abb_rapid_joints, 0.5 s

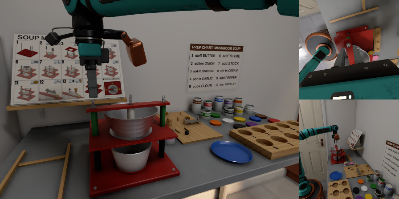R joints -37 -3 87 0 95 117, 509 337 258, 1 0 -100, 99 17 1, 24. Base. Camera 65 265 353, 95 -18 -26, -18 -98 1
MoveAbsJ [-37.0,-2.9,87.4,-0.1,95.0,117.4], vmax, fine, tool0;
g_MoveTo 24.3;
Set_base [0.0,0.0,0.0];

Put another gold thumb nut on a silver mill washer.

MoveAbsJ [-27.0,-2.5,85.9,-1.8,93.6,92.9], vmax, fine, tool0;
g_MoveTo 41.3;
Set_base [0.1,0.2,0.0];
